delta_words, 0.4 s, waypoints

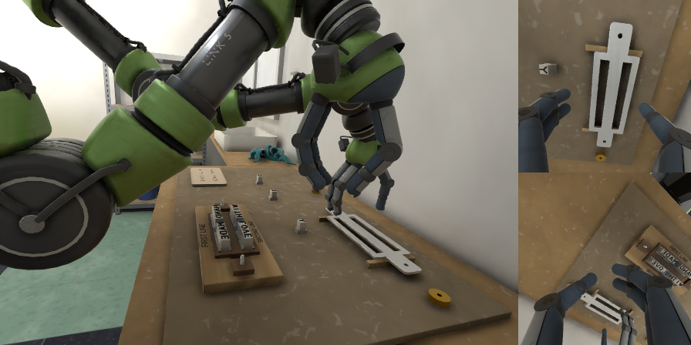R 97 80 287, 0 100 0, -85 0 53, 21, tips 0 -19 145, 12 19 146, -12 18 146. L 221 194 504, -1 100 0, 96 1 29, 96, tips 0 57 145, 12 -56 146, -12 -56 146. Base. Camera 1080, 2 27 96, 100 -7 0

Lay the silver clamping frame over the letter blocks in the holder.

R right 0 open 1t500500500i500500500m500500500 L right 17 down 25 near 11 cw 1 close 1t500500500i500500500m500500500 B500500500
